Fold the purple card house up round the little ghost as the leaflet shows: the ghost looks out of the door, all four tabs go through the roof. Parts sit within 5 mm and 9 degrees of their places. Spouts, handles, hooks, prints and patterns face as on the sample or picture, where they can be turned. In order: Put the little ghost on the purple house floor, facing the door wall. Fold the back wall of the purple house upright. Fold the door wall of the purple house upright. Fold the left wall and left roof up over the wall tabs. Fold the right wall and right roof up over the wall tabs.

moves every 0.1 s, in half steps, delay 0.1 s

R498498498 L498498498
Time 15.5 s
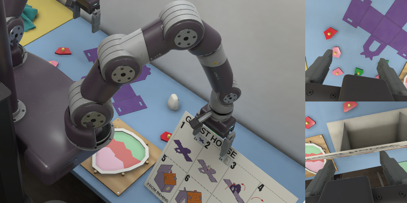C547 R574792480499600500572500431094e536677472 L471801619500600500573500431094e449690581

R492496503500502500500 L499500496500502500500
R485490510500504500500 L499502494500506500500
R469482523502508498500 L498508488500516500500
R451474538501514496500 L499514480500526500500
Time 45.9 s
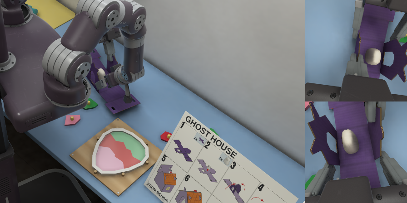C547 R496846588465578552584501555094e507731547 L498833607527587458416500446002e471715623

hold
R499500498502500499500
hold
hold
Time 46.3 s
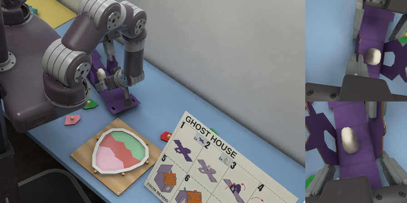C547 R495847588465577554584500554094e508734546 L498833607527587458416501446002e471715623

R499498498500500500497 L499498498500500500528
hold
hold
hold
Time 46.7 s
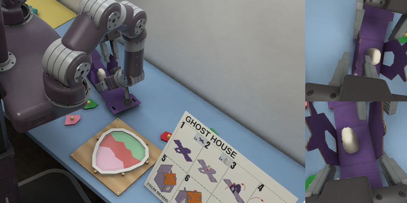C547 R496847588465577554584500554091e508734546 L498833607527587458416500446030e471715623

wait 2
L494488502
L489476511
L479460523
L464452535501500502500
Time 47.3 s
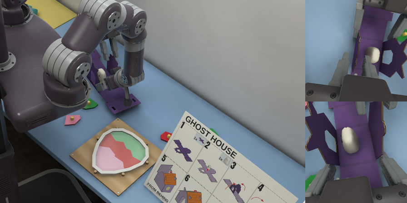C547 R496847588465577554584500554091e508734546 L496830609527587458416500446030e468711624

L440468549503500503500
L417496558506500504470
L410516561508500505500
L411526564509500507500
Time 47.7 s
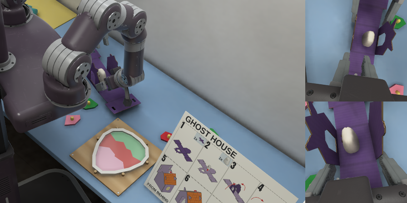C547 R495847588465577554584500554091e508734546 L485825619526588461416500445012e460707630

L424538564509500507500
L436548563509502507500
L448556559512502508500
L458558553511500506500
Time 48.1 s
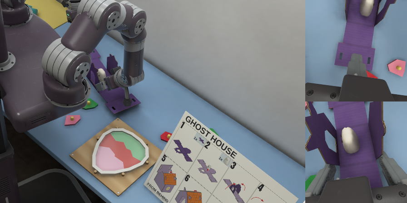C547 R495847588465577554584500554091e508734546 L469833633522591466416500446000e449713640

L470544539508500505500
L480528527506500504500
L492514512
hold
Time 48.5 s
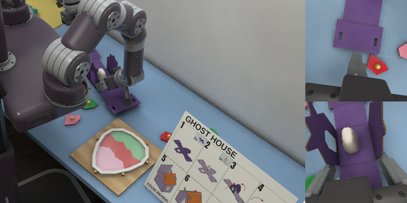C547 R495847588465577554584500554091e508734546 L462842642519594470416500446000e444721644

hold
hold
hold
L499506498503500503500
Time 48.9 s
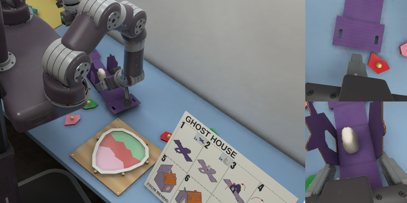C547 R495847588465577554584500554091e508734546 L462843642519594471416500446000e444722644

L499516496508498503500
L500530496511498506500
L500538496514500509500
L499534496514500509500
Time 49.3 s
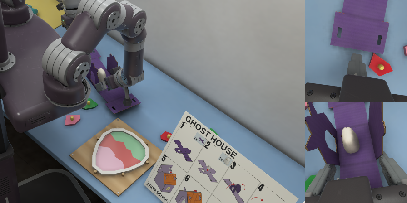C547 R495847588465577554584500554091e508734546 L462849642514597478416500445000e448726643

L499522496511500506500
R499498498 L503510492
L506500489
L505490490
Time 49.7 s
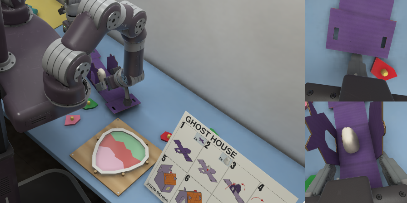C547 R495847588465577554584500554091e508734546 L462853641511598483416500445000e450728641

L503480492
L505466490e500470483
L508452486e499460475
L511440479
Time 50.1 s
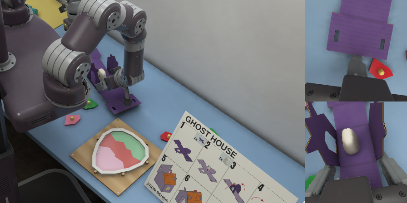C547 R496847588465577554584500554091e508734546 L464848640512598483417500445000e450725639

L514434471497500499500
L523430461492500497500
L534430448489500494500
L540440437
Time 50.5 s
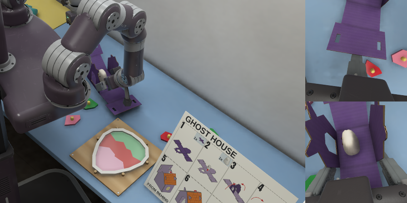C547 R495847588465577554584500554091e508734546 L468834634513597480417500445000e451712633

L544452430499500498500
L544470430500500500500
L541484433497500499500
L536498443494500496500
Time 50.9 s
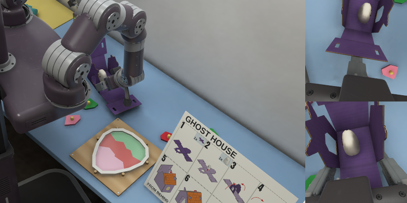C547 R495847588465577554584500554091e508734546 L477825619514597479417500445000e457702622

L529506452492500495500
L522510462489500494500
L518512469488500492500
L515514477488500492500
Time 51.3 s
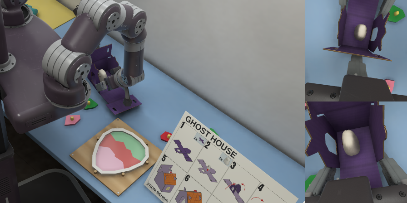C547 R496847588465577554584500554091e508734546 L483827610518595473417500445000e461704616

L512516480486500491500
L507516484488500492500
L503516490493500494500
L500514494497500497500
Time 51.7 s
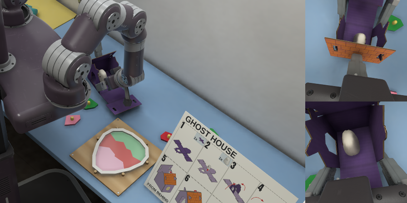C547 R496847588465577554584500554091e508734546 L486830607523591465417500445000e461710617

L500508496497500497500
L501504497
hold
Le473510468
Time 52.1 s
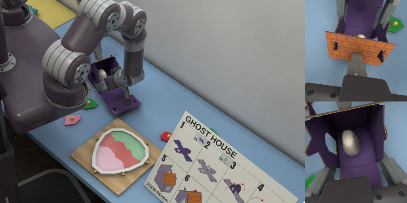C547 R496847588465577554584500554091e508734546 L486832606524590463416500445000e461713618

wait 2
L499502496
R499498498500500500503 L500504496
L500506496
L500506496
hold
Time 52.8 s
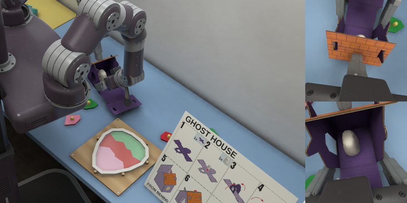C547 R495847588465577554584500554094e508734546 L486832606525590463417500445000e461713618

L500506496
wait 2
R501498497
R502496495
R509494484
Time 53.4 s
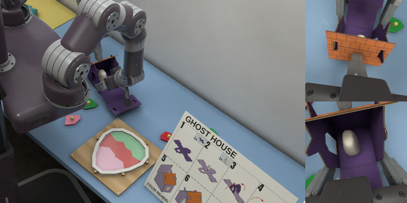C547 R496847587465577553584500554094e508734546 L486832606525589463417500445000e461713618

R516490470 Le500506489
R525486460497500499500 L500504496
R531482452494500496500 L502502495
R537476441486500491500 L502498495503502501500e498498490
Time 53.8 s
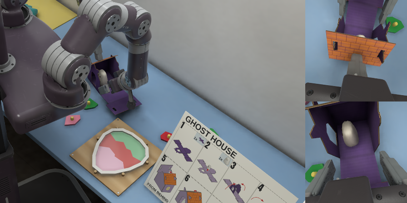C547 R500845581466578553584500554094e511732542 L486832606525589463417500445000e461713617

R544474430477500485500 L500496496e492500486
R548482424475500484500 L501494497
R550496419475500484460 L499494498500502500500
R550502419477500485460
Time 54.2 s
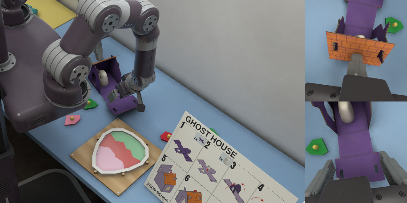C547 R509841566474588540584500554093e516722536 L487831605524590463416500446000e460713615

R548504426480500488460
R534504444486500491460 L499498498
R520502464491500493460
R508500482
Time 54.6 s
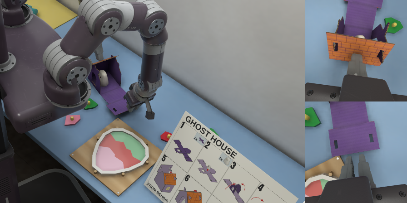C547 R518841552481594529584500554000e521718530 L487831605524590463416500446000e460713615

R502500493497500499500
hold
hold
hold
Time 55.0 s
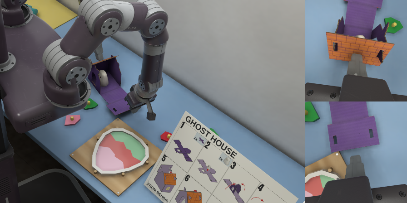C547 R519842552482594528584500554000e521718530 L487831605524590463416500446000e460713615

hold
R498508501 L499498498
R497520503e502510506 L501498497e496502491
R493534505
R491542505 L500498496500502500500
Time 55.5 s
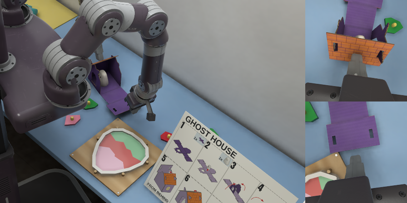C547 R519844552482594528584500554000e521720530 L487831605524590463416500446000e460713615

R491538505
R493528505
R494512507
R493500509
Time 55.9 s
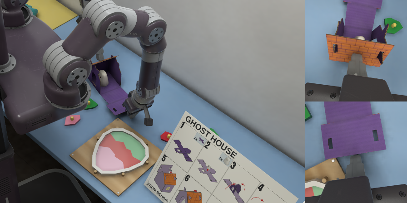C547 R517852554481594528584500554000e521728532 L487831605523590463415500447000e459713614

R495490508
R494482507e492486501
R492470507e487474499
R489458511
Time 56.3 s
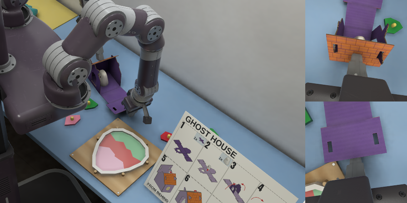C547 R516850555482594528584500554000e520727533 L487831605523590463415500447000e459713614

R486444518497500499500
R480436527495500498500
R473432536494500496500
R468434545492500495500
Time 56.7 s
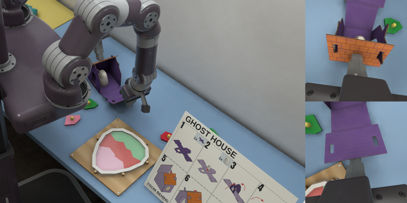C547 R514839559483595526584500554000e515716536 L487831605523590463415500447000e460713614

R461442556492500497500
R456456564
R456472564
R459486561503500503500
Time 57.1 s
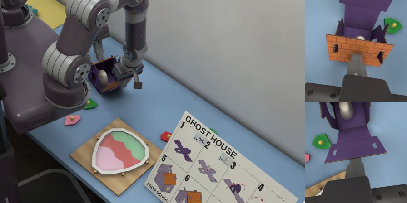C547 R505827572486597522584500554000e503703548 L487831605523590463415500447000e460713614

R464498552506500504500
R469504542508500505500
R476508533511500506500
R482512524512500508500
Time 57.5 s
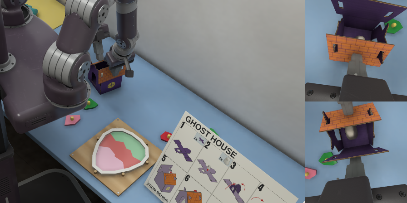C547 R498827583484595525584500554000e499705552 L487831605523590463415500447000e460713614

R486514520514500508500
R491516514514500508500
R495516508511500506500
R495516504508500505500
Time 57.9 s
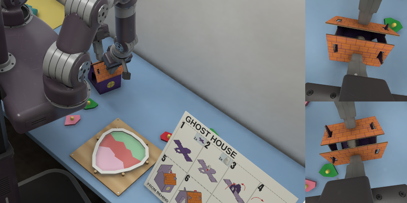C547 R496830587479592533584500554000e499710552 L487831605523590463415500447000e460713614

R496512501
R497508499503500501500
R497508499
hold
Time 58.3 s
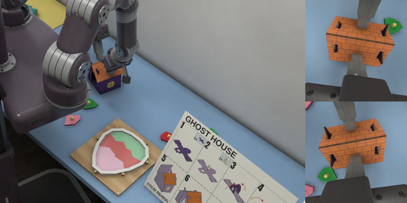C547 R495832588476590537584500554000e500713551 L487831605523590463415500447000e460713614

hold
R502500493 L497494503
R504492488 L493486509
R511476479 L488472518
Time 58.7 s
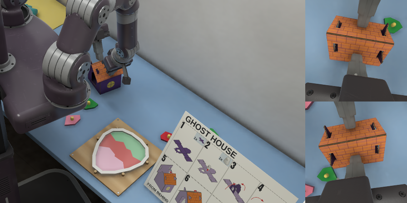C547 R496832588476590537584500554000e501713551 L487830606523590463415500447000e459713615

R517462468 L482460524
R524452456 L476452537
R531450447 L469450548
R535452441 L465452554
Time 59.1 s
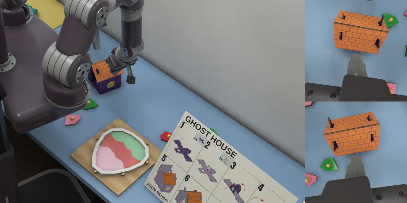C547 R500824581477590537584500554000e503706546 L482822613524590463415500447000e455706617

R535458441500500500540 L465458554500500500540
R527470453500500500540 L473470541500500500540
R516482468498500501540 L482480526501500502540
R507490484498500501531 L492490512501500502530
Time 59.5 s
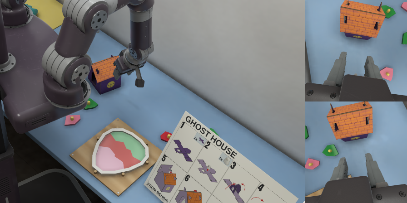C547 R507816570477590538584500554049e508697537 L476814623524590463415501447052e447699622

hold
hold
hold
hold
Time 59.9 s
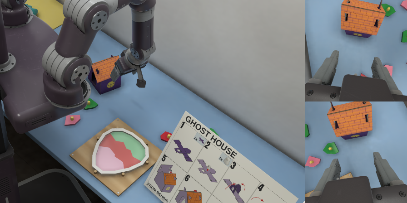C547 R507816569476590537584500553070e509696536 L475814624523590463415500447070e446699622

hold
hold
hold
hold
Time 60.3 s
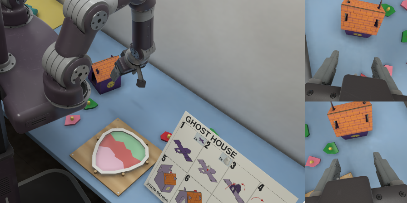C547 R507816569476590537584500554070e509696536 L475814624523590463415500447070e446699622

hold
hold
hold
hold
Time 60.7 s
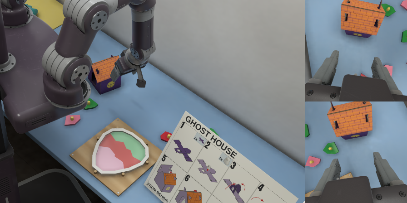C547 R507816569476590537584500554070e509696536 L475814624523590463415500447070e446699622

done
